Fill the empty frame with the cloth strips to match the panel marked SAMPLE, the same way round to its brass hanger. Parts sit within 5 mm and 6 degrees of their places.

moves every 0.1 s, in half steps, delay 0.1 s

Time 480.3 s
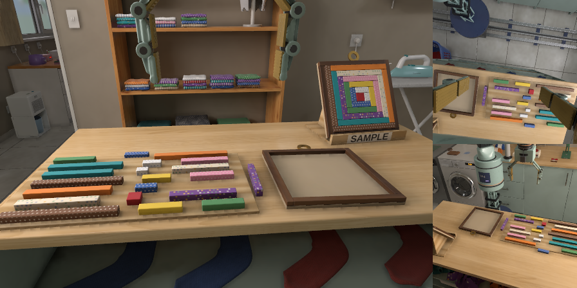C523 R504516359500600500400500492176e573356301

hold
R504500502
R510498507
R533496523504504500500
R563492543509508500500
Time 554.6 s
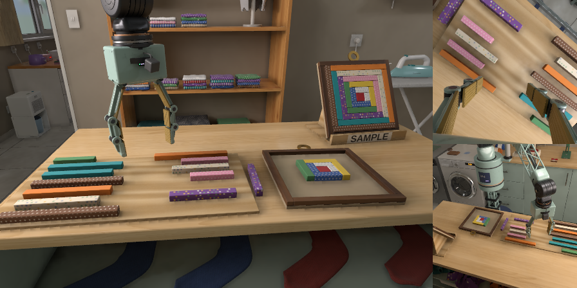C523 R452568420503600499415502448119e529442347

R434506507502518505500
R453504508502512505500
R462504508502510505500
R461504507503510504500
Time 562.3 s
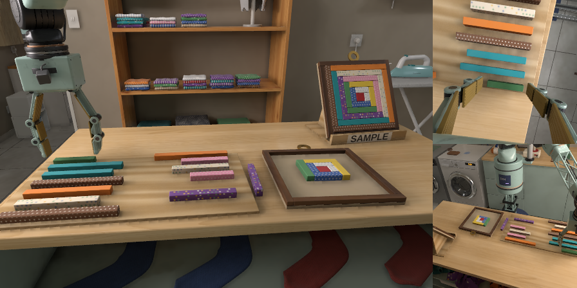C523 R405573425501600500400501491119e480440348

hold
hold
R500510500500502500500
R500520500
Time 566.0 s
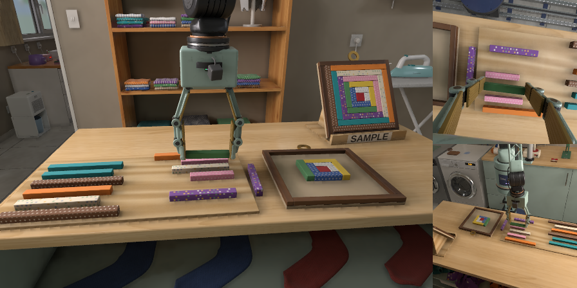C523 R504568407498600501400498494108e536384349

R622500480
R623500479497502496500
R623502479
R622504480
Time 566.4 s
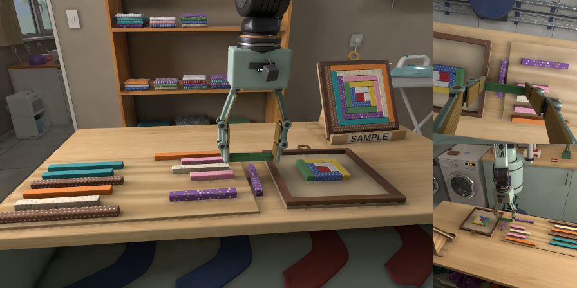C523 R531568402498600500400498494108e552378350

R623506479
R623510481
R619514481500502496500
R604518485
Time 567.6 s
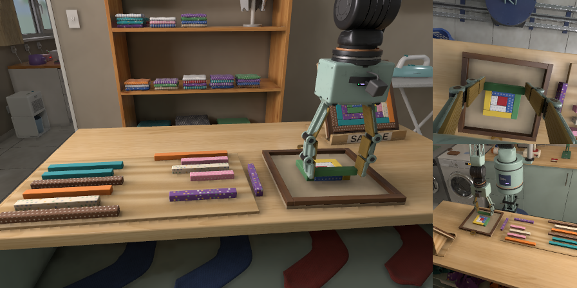C523 R572574395500600500400500495108e576378355

R500516504
R500524504
R500524504
R500520504
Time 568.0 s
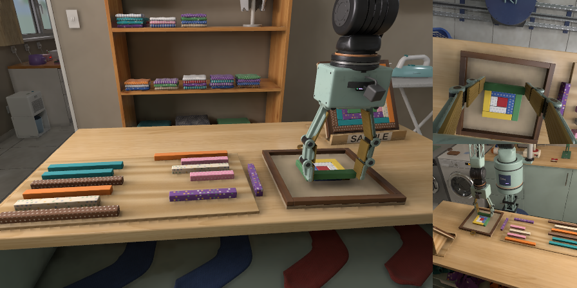C523 R572577396500600500400500495108e576382359

R500516504
R499510502
R500506500500500500510
R500502500500500500507
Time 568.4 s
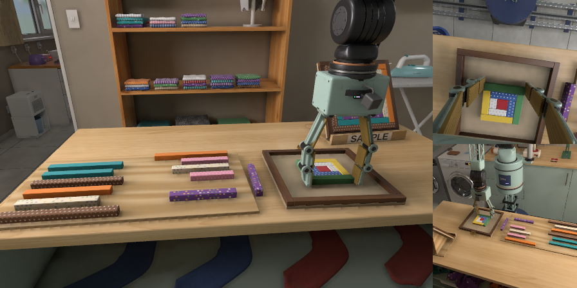C523 R572580396500600500400500495108e576384360

hold
hold
hold
hold
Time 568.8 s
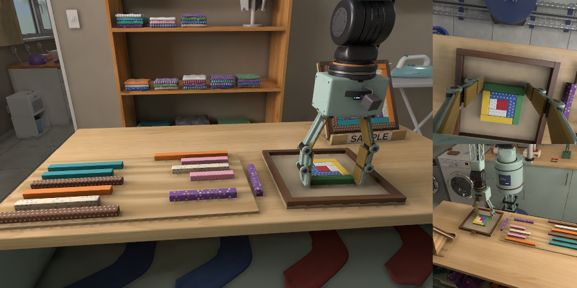C523 R572581397500600500400500495115e576384360

R500486500
R500474500
R494462499
R481460502500500500504
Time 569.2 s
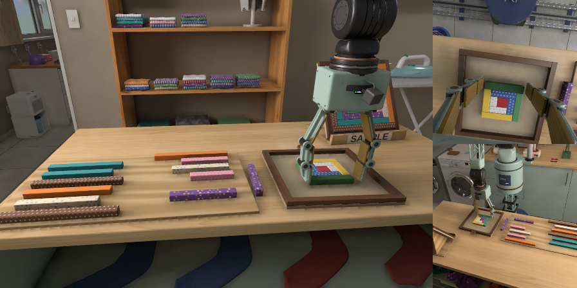C523 R572576396500600500400500495115e576380357

R448462505
R416470507
R393484509498498499500
R386490510
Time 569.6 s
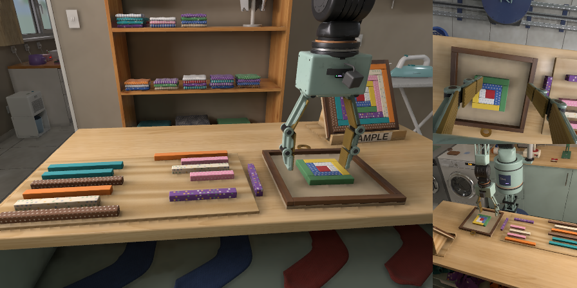C523 R556569398501600500400501495119e565376352

R383496511499498502500
R382500512
R384504509500496504500
R384506509
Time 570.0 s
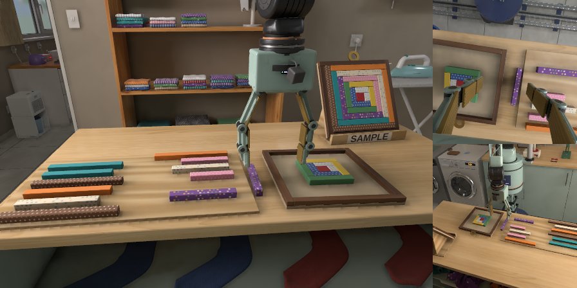C523 R531569400502600500400502493119e548379350

R383510511
R386512510501498503500
R400516508
R420516507500498504500
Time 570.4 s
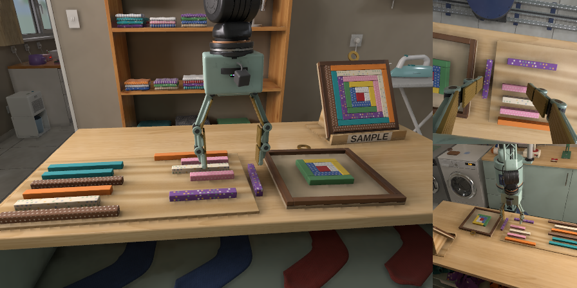C523 R507571402502600500400502492119e532385349

R454514506
R479510503
hold
R500502500
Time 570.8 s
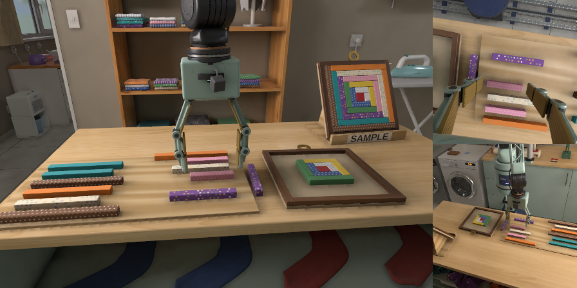C523 R500573402501600499400501491119e529388349

hold
hold
R500508500
R500518500
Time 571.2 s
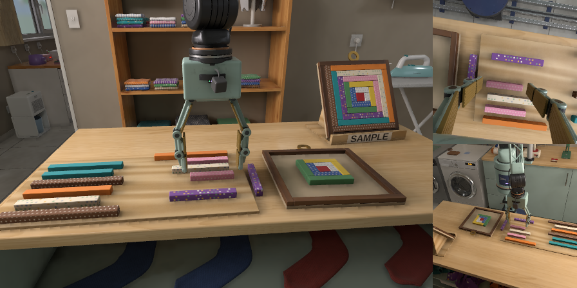C523 R500574402500600500400500491119e529388350

R500526500
R500526500
R500522500
R500516500
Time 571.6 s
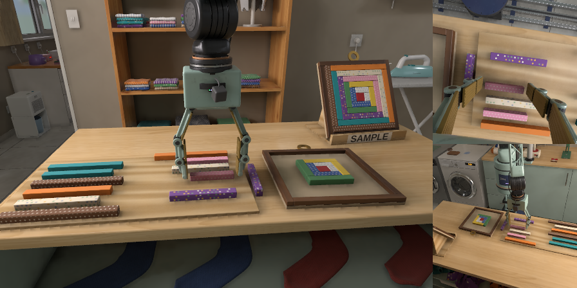C523 R500579402500600499400500491119e527392352

R500508500
R500504500502500501481
hold
hold
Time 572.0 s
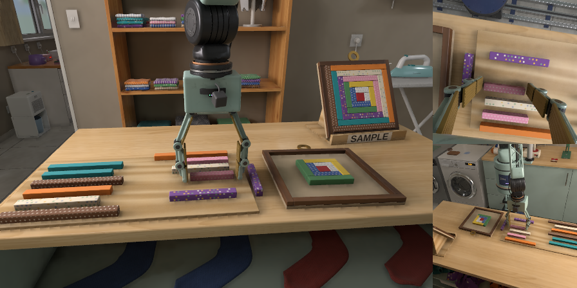C523 R500581402500600500400500491117e527392353

hold
hold
hold
R500498500
R500488500
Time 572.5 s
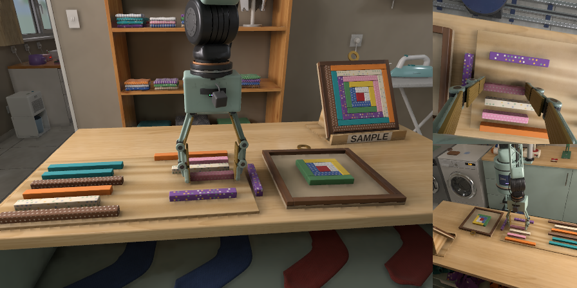C523 R500580402500600500400500491108e527392352

R500474500
R507460499500496500500
R521454502498490499500
R555460505498474499500
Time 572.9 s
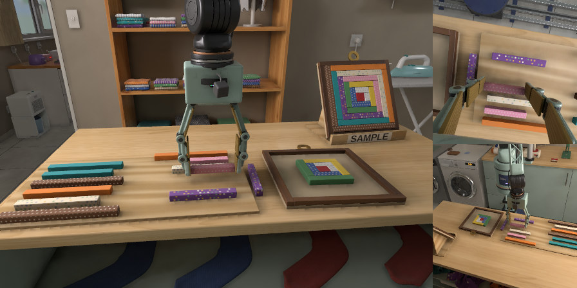C523 R502573402500600501401500488108e530386349

R589470509498456499500
R615482511498446499500
R624488511498442499500
R626496512499440497500
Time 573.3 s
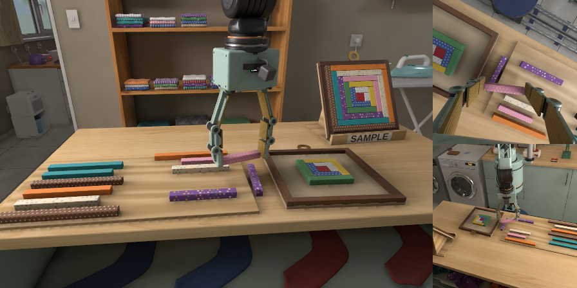C523 R525568405499600500413499451108e546381350

R626500512500442496500
R625500509500442496500
R625500509502440496500
R626502512502440496500
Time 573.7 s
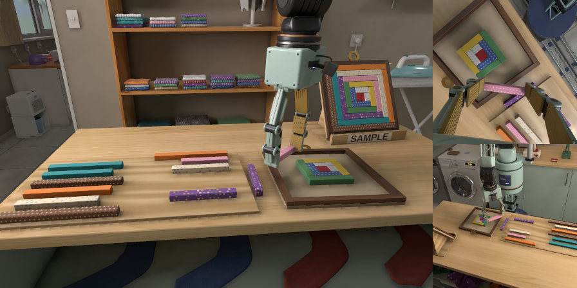C523 R552568407498600500443499418108e564378354

R627506510500440496500
R626512512500440496500
R623516510500442496500
R607520509500450496500
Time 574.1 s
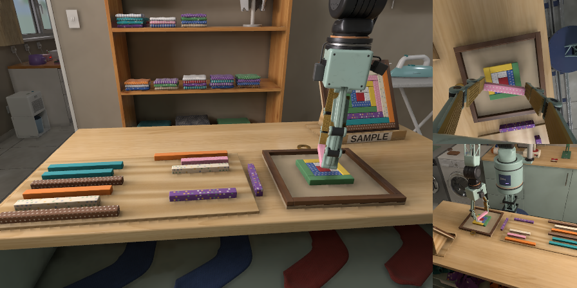C523 R579570409498600500484499401108e583379357

R583520508500462496500
R549516505501476494500
R523512503503488495500
R506506501502496496500
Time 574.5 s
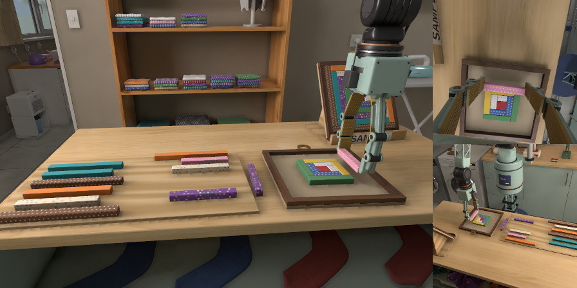C523 R591573410499600500504500400108e591382359

hold
hold
R496510500
R495520502
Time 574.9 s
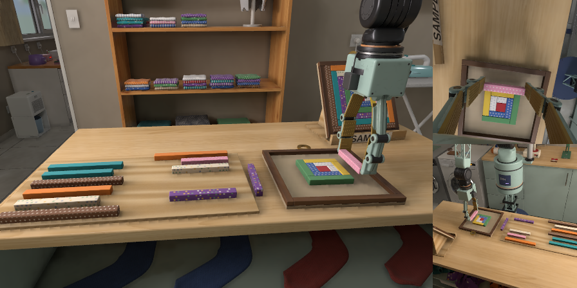C523 R591574410500600500505500400108e590383360

R495526502
R496524500
R496520500
R496516500
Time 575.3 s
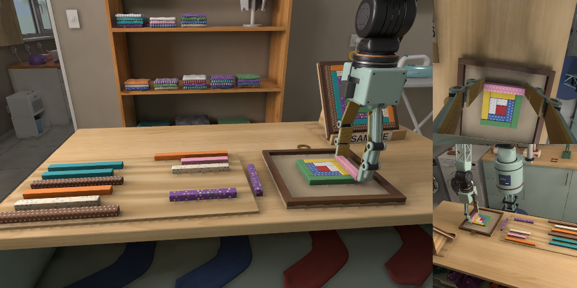C523 R590579410500600500505500400108e590386363

R498510499
R498506499500500500510
R500502500500500500507
hold
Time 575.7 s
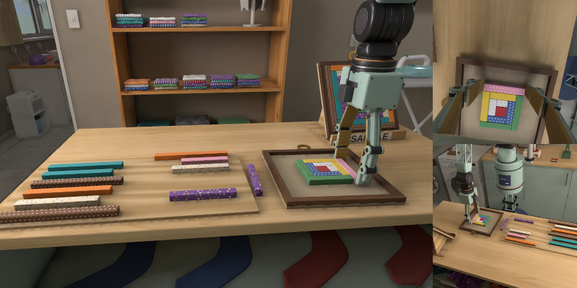C523 R590581410500600500505500400114e589387364

hold
hold
hold
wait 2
R500488500
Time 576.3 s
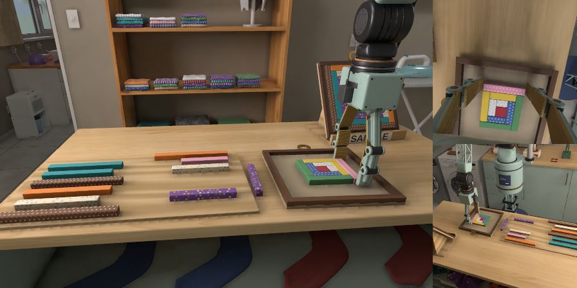C523 R590581410500600500505500400115e589387364

R498474499500502500500
R491462500500504500500
R478460504500510500524
R443464512500526500500
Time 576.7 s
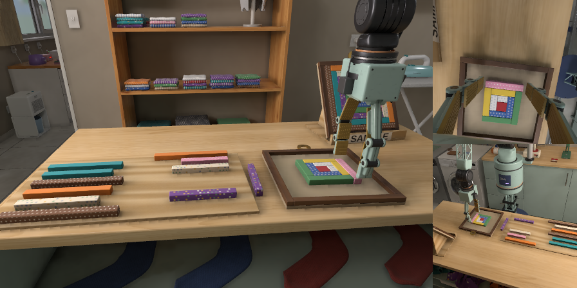C523 R587574411500600500501500400115e588382360

R405470515500544500500
R379482522498554499500
R370490522498558499500
R368498523499558502500
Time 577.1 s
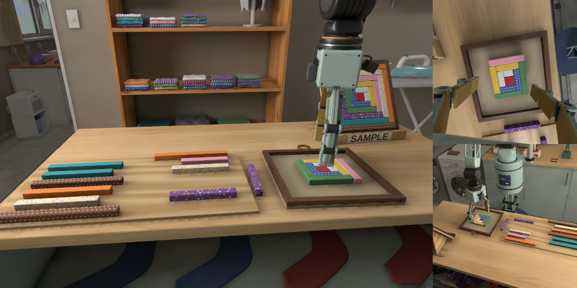C523 R564569415501600500463500407139e571381358

R368500523501560503500
R369502524501560503500
R368502523503558504500
R366502522503558504500
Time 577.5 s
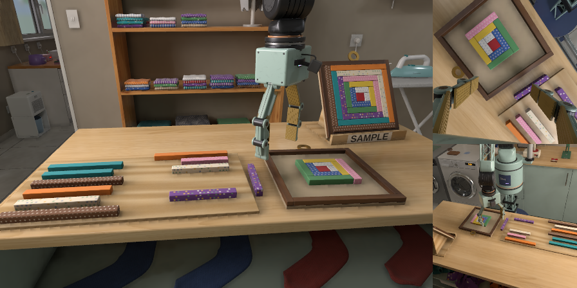C523 R536569420502600500426501432139e553386358

R368506521502560505500
R368512523502560505500
R372516523500558504500
R387520520501548503500
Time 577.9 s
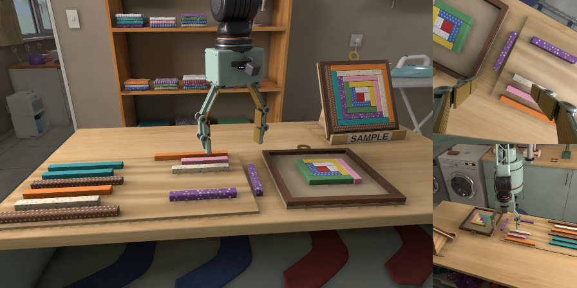C523 R508571424502600499404501472139e536394358

R413522517503538504500
R449516508504524506500
R476512504502510505500
hold
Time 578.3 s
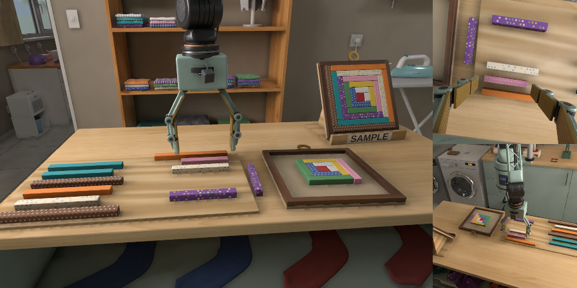C523 R495574426501600499400501491139e528400359

hold
hold
hold
R499510502
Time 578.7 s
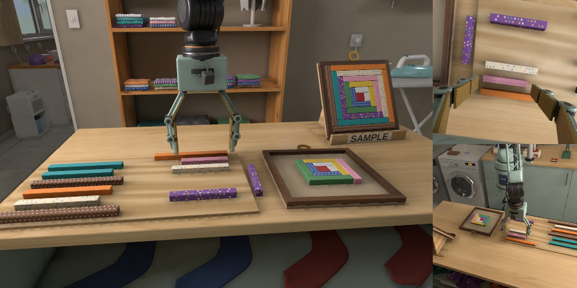C523 R495575427500600500400500491139e528400359

R502518501
R502526501
R502526501
R500522500
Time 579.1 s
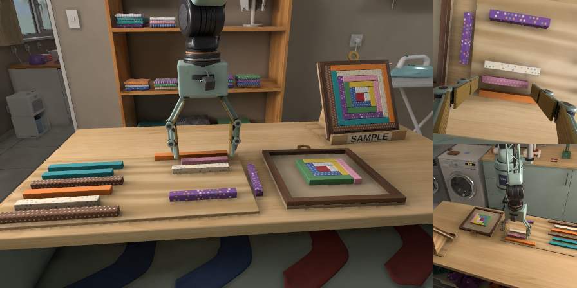C523 R495579427500600500400500491139e528403361

R500518500
R500508500
R500504500502500501481
hold
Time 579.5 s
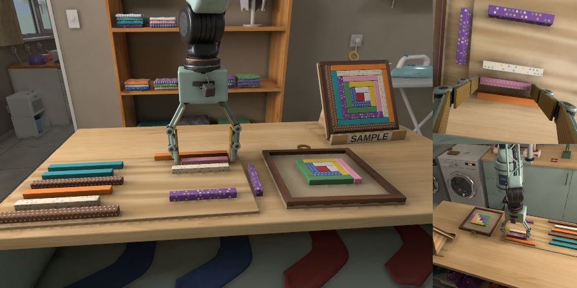C523 R495582427500600500400500491139e527404362

R500500500
hold
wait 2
R500498500
R500486500
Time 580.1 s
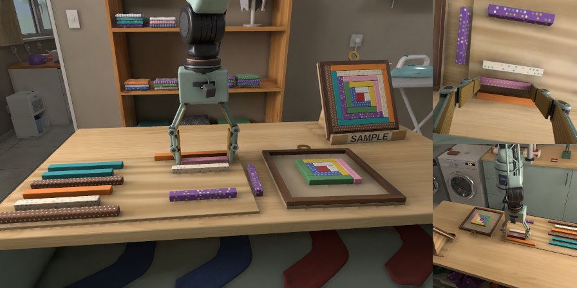C523 R495582427500600500400500491128e527404362

R500474500
R507460499
R522456500
R557460502498502499500
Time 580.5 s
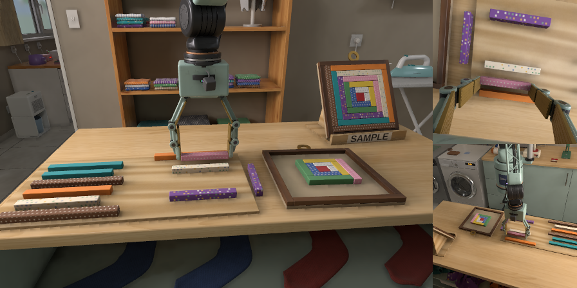C523 R496575427500600501400500491128e530398359

R592468504
R616482505497502501500
R625488505
R628496504499502497500
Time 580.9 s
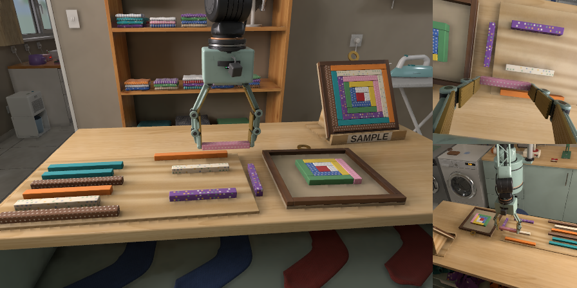C523 R516569427499600500400499492128e545391360

R629500502
R629502502500504496500
R628506504
R626510503497502496500
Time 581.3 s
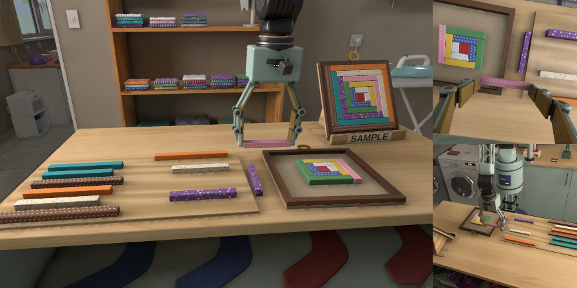C523 R544570428499600501400499494128e562388362

R623514504499502497500
R607518505
R584518502500502496500
R551516501
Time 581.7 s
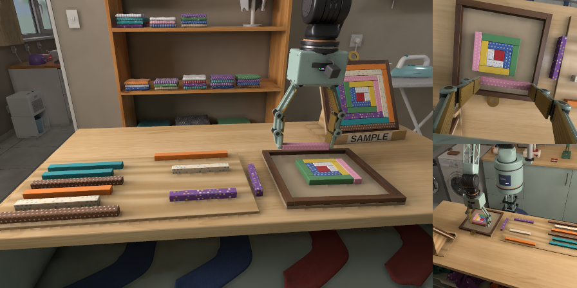C523 R568572429498600500400498495128e577389365

R524512501
R506506501
hold
hold
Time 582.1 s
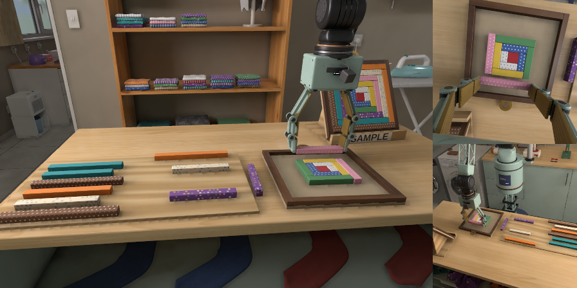C523 R574575429500600500400500495128e578390366

hold
R498510499
R499518497
R499524497
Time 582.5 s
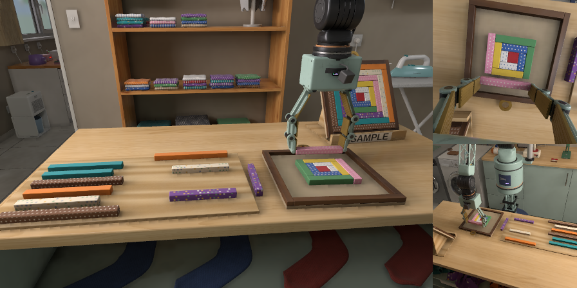C523 R573576429500600500400500495128e578392367

R499522497
R499520497
R500516496
R500510496
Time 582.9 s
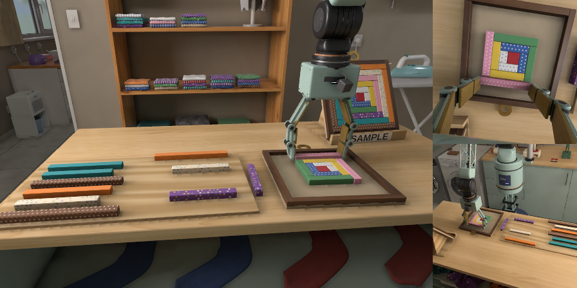C523 R573581428500600500400500495128e578394369

R501506498500500500510
R500502500500500500507
hold
hold
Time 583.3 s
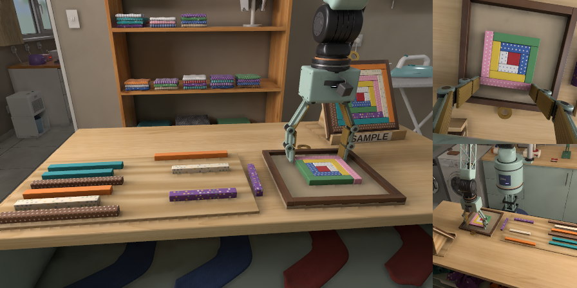C523 R573582428500600500400500495138e578395369

hold
hold
hold
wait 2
R500486500
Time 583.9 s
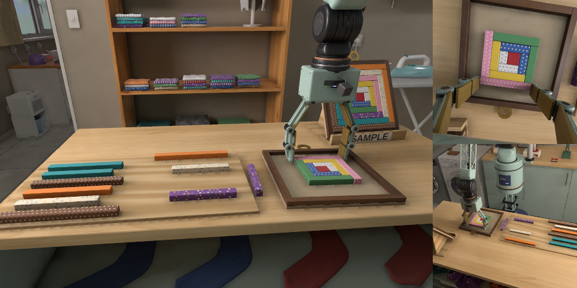C523 R573582428500600500400500495135e578395369

R498470499
R494454495
R481448488500500500460
R448454474500500500460
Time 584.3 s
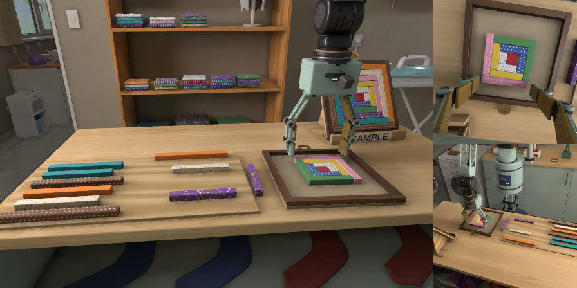C523 R572574427500600501400500495135e577388364

R416466458498500499460
R393482446498500499460
R385494440497500501460
R383504439499500502460
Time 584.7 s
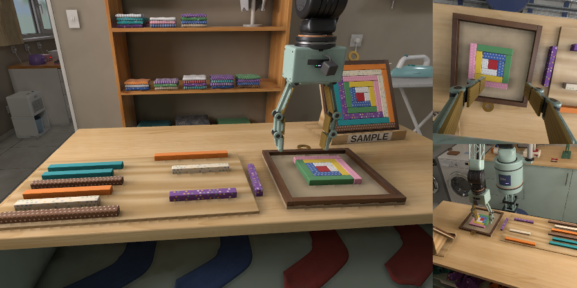C523 R554568418501600501400501496095e563382357

R386514441497500501460
R403518447496498503460
R424520460498498504460
R454518475498500504467
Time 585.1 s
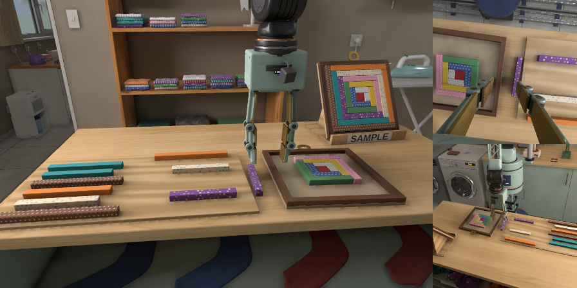C523 R531571406501600501400501495049e547382352

R479514489
R495508497
hold
hold
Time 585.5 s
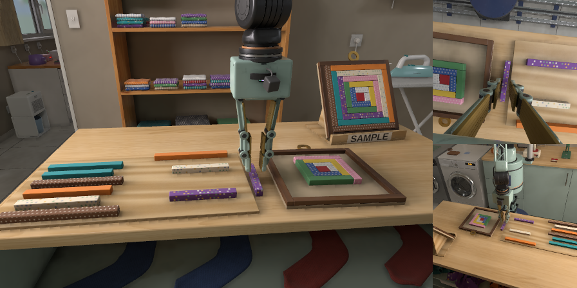C523 R527573403501600500400501495024e545383353

hold
R500508500
R498518499
R498526499
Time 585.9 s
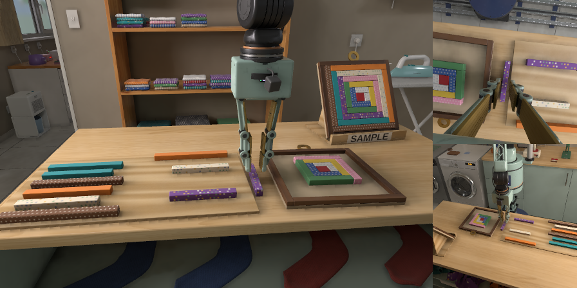C523 R527574403500600500400500495024e545385354

R501526498
R501520498
R500516500
R500508500
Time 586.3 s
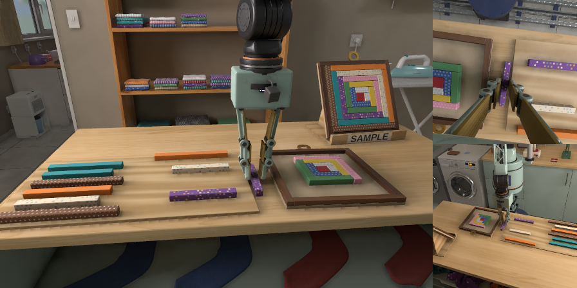C523 R527579403500600500400500495024e544388357

hold
R506500501
R513500500
R520502501
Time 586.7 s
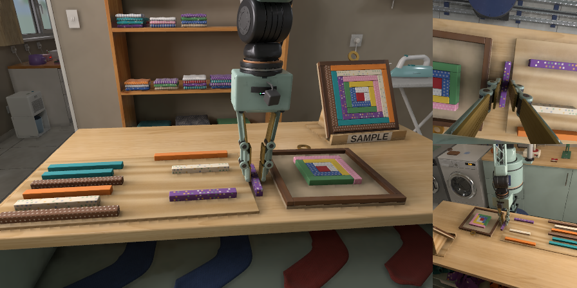C523 R527580403500600500400500495024e545388357

R521500502
R517500502
R513500502
R506500501
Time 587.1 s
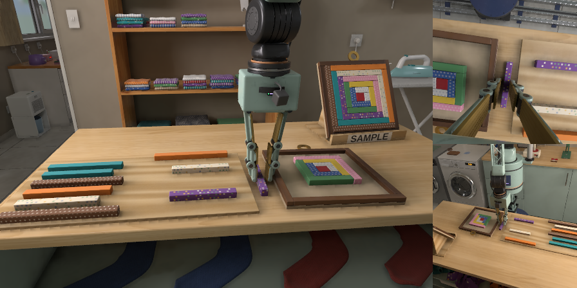C523 R531580403500600500400500495024e548388358

hold
R494500499
R489500499
R489496499
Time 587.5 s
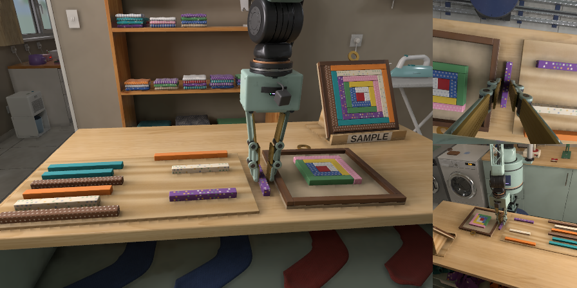C523 R531580403500600500400500495024e547388357

R493494501
R493492501
R493492501
R492492498
